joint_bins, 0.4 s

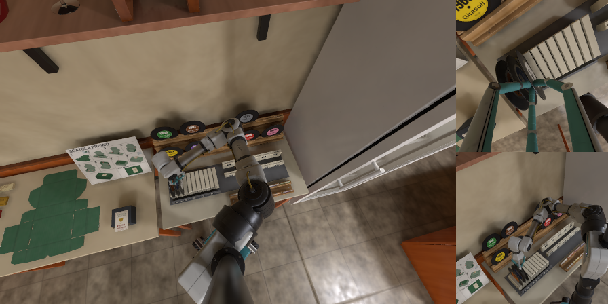R joints 65 39 -91 116 65 -84 -95, 471 -101 174, 0 -1 -100, -99 10 0, 0, tips 0 -5 198, 7 4 198, -4 2 199. Torso joints 530. Base. Head -49 64. Camera 16 -54 1270, 28 -32 -90, -75 -66 0

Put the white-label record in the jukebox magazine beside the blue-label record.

133 129 132 132 135 122 131 51 128 112 131 145 138 132 110 138 132 128 128 128 128 128 128
